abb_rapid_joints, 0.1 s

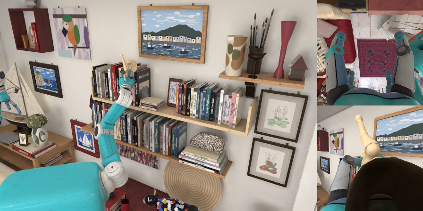R joints 101 11 38 117 -14 -94 101, 406 -394 1133, 89 -21 41, 8 -80 -60, 20, tips 0 -15 120, 14 0 122, 0 19 122, -19 0 120. L joints 146 43 -139 40 -27 115 -79, 457 283 935, 0 0 -100, 0 -100 0, 126, tips 0 73 123, 73 0 123, 0 -73 123, -73 0 123. Torso joints 678. Camera -906 -246 1450, 90 -23 -36, -24 -97 0
T_ROB_R: MoveAbsJ [101.5,11.0,38.5,117.0,-14.0,-94.3,100.5], vmax, fine, tool0;
T_ROB_R: g_MoveTo 20.3;
T_ROB_R: Set_thumb [0.0,-14.8,119.5];
T_ROB_R: Set_index [14.4,0.0,121.6];
T_ROB_R: Set_middle [0.0,19.0,121.8];
T_ROB_R: Set_ring [-18.6,0.0,120.4];
T_ROB_L: MoveAbsJ [146.5,43.2,-139.1,40.1,-26.8,115.2,-78.6], vmax, fine, tool0;
T_ROB_L: g_MoveTo 126.1;
T_ROB_L: Set_thumb [0.0,72.7,123.1];
T_ROB_L: Set_index [72.8,0.0,123.1];
T_ROB_L: Set_middle [0.0,-72.8,123.1];
T_ROB_L: Set_ring [-72.8,0.0,123.1];
Set_torso [677.6];

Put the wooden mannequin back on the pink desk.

T_ROB_R: MoveAbsJ [100.4,7.5,40.4,118.0,-10.3,-99.3,100.2], vmax, fine, tool0;
T_ROB_R: g_MoveTo 4.8;
T_ROB_R: Set_thumb [0.0,9.8,100.6];
T_ROB_R: Set_index [-22.4,0.0,84.7];
T_ROB_R: Set_middle [0.0,-22.6,84.7];
T_ROB_R: Set_ring [21.3,0.0,86.5];
